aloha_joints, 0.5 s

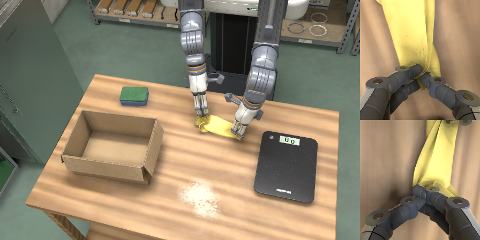R joints -16 86 75 6 -62 4, 617 13 27, 37 20 -91, 91 12 40, 0, tips 0 0 144, 12 -2 146, -12 1 145. L joints 1 88 181 10 -86 -24, 660 145 20, 4 -17 -99, -93 36 -10, 0, tips 0 9 146, 12 -5 148, -12 -6 148. Torso joints 571. Camera 1315 209 991, -54 -22 -81, -27 96 -9
[0.026, 1.540, 0.181, 0.168, -1.507, -0.415, 0.00, 0.000, 0.009, 0.146, 0.012, -0.005, 0.148, -0.012, -0.006, 0.148, -0.273, 1.506, 0.075, 0.109, -1.080, 0.074, 0.00, 0.000, 0.000, 0.144, 0.012, -0.002, 0.146, -0.012, 0.001, 0.145, 0.571]

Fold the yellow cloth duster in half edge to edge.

[0.022, 1.578, 0.179, 0.168, -1.545, -0.402, 0.00, 0.000, -0.022, 0.127, 0.012, 0.020, 0.134, -0.012, 0.017, 0.135, -0.273, 1.507, 0.075, 0.110, -1.081, 0.074, 0.00, 0.000, 0.010, 0.139, 0.012, -0.010, 0.141, -0.012, -0.006, 0.142, 0.571]
